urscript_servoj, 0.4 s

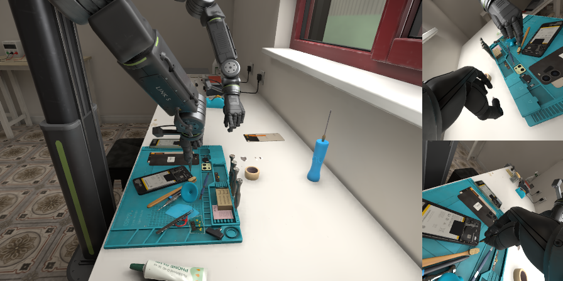R joints 38 56 -98 89 117 -23 -99, 302 -219 827, 4 2 -100, -6 100 2, 1, tips 13 30 105, 19 40 105, 5 47 105, -8 35 52, -18 33 47. L joints 66 0 -135 58 156 -13 -76, 434 -70 846, -6 0 -100, -13 99 1, 14, tips 14 -21 91, 14 -59 92, 5 -37 63, -8 -33 55, -18 -33 50. Torso joints 927. Base. Camera 324 -808 1180, 6 89 -45, 100 -6 2
servoj([0.6620, 0.9843, -1.7169, 1.5610, 2.0337, -0.4094, -1.7249]) # right
rq_move(253) # right
set_thumb([0.013, 0.030, 0.105]) # right
set_index([0.019, 0.040, 0.105]) # right
set_middle([0.005, 0.047, 0.105]) # right
set_ring([-0.008, 0.035, 0.052]) # right
set_little([-0.018, 0.033, 0.047]) # right
servoj([1.1545, 0.0070, -2.3519, 1.0106, 2.7306, -0.2198, -1.3344]) # left
rq_move(209) # left
set_thumb([0.014, -0.021, 0.091]) # left
set_index([0.014, -0.059, 0.092]) # left
set_middle([0.005, -0.037, 0.063]) # left
set_ring([-0.008, -0.033, 0.055]) # left
set_little([-0.018, -0.033, 0.050]) # left
set_torso([0.927])
set_base([0.000, 0.000, 0.0000])

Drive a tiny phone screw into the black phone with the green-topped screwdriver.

servoj([0.8124, 0.9920, -2.0376, 1.6719, 2.0161, 0.0765, -1.2939]) # right
rq_move(255) # right
set_thumb([0.012, 0.034, 0.104]) # right
set_index([0.019, 0.039, 0.105]) # right
set_middle([0.006, 0.044, 0.105]) # right
servoj([1.1537, 0.0070, -2.3503, 1.0078, 2.7307, -0.2228, -1.3353]) # left
rq_move(210) # left
set_thumb([0.014, -0.020, 0.091]) # left
set_index([0.014, -0.058, 0.092]) # left
set_little([-0.018, -0.032, 0.050]) # left
set_base([0.000, 0.000, 0.0002])
